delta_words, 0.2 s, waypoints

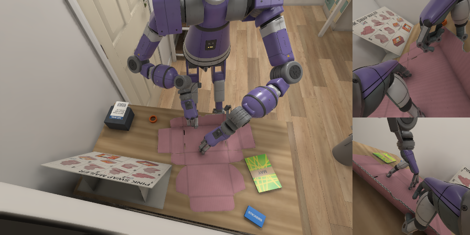R 14 788 447, 5 97 -25, 18 -26 -95, 26, tips 17 18 108, 17 73 108, 6 44 74, -10 40 66. L 94 811 343, 0 100 -2, 93 0 38, 96, tips 15 11 122, 20 -99 126, 5 -106 125, -13 -107 122. Base. Camera 828, -8 84 53, 100 10 0

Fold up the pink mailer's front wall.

R up 2 near 37 tipnear 2 close 4t498504498i499500500m500500500r500500500 L right 8 down 19 away 7 tipaway 2 tipright 3 close 13t500497500i501502500m502526502r500500500 B500500500
